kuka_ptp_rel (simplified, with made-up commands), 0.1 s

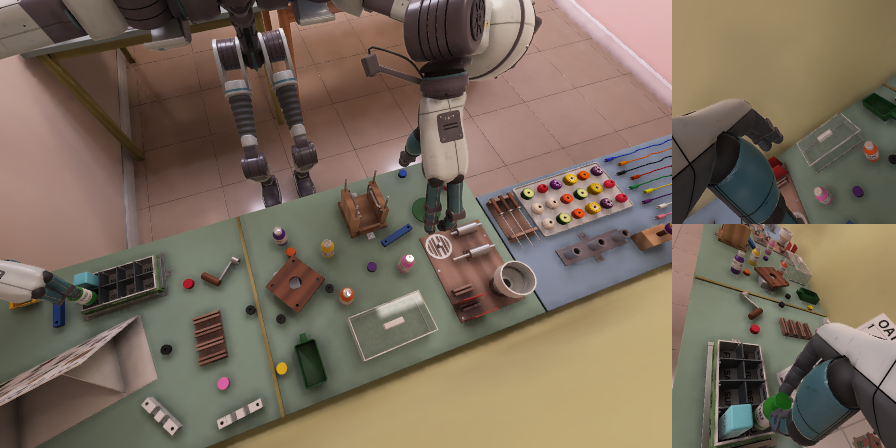R joints 122 84 -90 97 119 -63 -56, 659 -515 115, 0 -1 -100, 49 87 -1, 8, tips 22 39 153, 23 79 155, 9 56 79. L joints 110 55 -51 118 63 -97 52, 724 238 300, 0 0 -100, -100 0 0, 119, tips 22 14 152, 30 -130 154, 6 -130 154. Torso joints 293. Base. Camera 957 14 767, -41 12 -91, 27 96 0

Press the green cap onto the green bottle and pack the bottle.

R: PTP_REL {A1 -0.79, A2 -0.04, A3 -0.12, A4 -0.02, A5 -0.11, A6 0.86, A7 -0.50}
R: GRIP(0.0)
